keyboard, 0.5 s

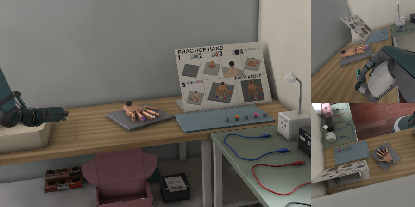R -398 478 1308, -8 50 86, 99 -3 11, 0, tips 18 39 107, 19 51 108, 7 43 68. Base. Camera 591, -2 32 95, 100 6 0

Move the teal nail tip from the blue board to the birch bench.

> d74 f66 w24 i2 e5
